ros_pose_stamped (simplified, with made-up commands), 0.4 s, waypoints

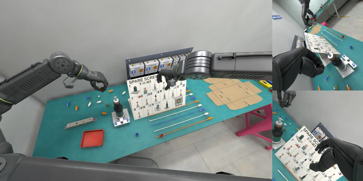R 461 -100 332, 0 0 -100, 86 50 0, 40, tips 12 13 105, 20 66 105, 5 65 105, -8 34 56, -18 33 50. L 440 208 295, -1 0 -100, -40 92 1, 10, tips 12 -27 104, 20 -50 105, 5 -49 105, -8 -35 48, -18 -34 44. Base. Head 4 52. Camera 128 6 700, 61 5 -79, 8 -100 0
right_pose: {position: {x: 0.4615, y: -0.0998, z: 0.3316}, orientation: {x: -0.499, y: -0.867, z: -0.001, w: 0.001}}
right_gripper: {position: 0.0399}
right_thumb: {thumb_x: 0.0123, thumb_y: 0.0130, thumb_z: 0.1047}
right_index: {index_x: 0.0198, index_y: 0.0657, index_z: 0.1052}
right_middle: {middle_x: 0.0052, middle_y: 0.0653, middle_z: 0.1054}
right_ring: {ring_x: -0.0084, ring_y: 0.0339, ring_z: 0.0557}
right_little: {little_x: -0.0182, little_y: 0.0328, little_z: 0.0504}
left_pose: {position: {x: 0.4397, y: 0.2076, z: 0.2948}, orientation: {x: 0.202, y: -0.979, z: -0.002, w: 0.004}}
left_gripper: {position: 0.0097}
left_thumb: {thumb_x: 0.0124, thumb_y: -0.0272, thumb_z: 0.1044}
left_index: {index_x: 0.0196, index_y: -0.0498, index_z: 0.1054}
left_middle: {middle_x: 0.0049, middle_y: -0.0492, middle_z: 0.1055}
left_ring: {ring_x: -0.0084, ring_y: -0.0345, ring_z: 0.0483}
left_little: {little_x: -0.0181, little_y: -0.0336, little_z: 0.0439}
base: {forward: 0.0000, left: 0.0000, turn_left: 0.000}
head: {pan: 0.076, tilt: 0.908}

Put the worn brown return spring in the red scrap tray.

right_pose: {position: {x: 0.4617, y: -0.0995, z: 0.3315}, orientation: {x: -0.499, y: -0.867, z: 0.000, w: 0.001}}
right_gripper: {position: 0.0398}
right_thumb: {thumb_x: 0.0123, thumb_y: 0.0132, thumb_z: 0.1049}
right_index: {index_x: 0.0198, index_y: 0.0658, index_z: 0.1055}
right_middle: {middle_x: 0.0051, middle_y: 0.0655, middle_z: 0.1054}
right_ring: {ring_x: -0.0084, ring_y: 0.0338, ring_z: 0.0553}
right_little: {little_x: -0.0180, little_y: 0.0329, little_z: 0.0505}
left_pose: {position: {x: 0.4278, y: 0.3086, z: 0.2405}, orientation: {x: -0.054, y: -0.999, z: 0.001, w: -0.001}}
left_gripper: {position: 0.0000}
left_thumb: {thumb_x: 0.0137, thumb_y: -0.0402, thumb_z: 0.1004}
left_index: {index_x: 0.0186, index_y: -0.0445, index_z: 0.1036}
left_middle: {middle_x: 0.0046, middle_y: -0.0439, middle_z: 0.1030}
left_ring: {ring_x: -0.0084, ring_y: -0.0351, ring_z: 0.0477}
left_little: {little_x: -0.0181, little_y: -0.0347, little_z: 0.0428}
base: {forward: 0.0000, left: -0.0001, turn_left: 0.000}
head: {pan: 0.077, tilt: 0.907}
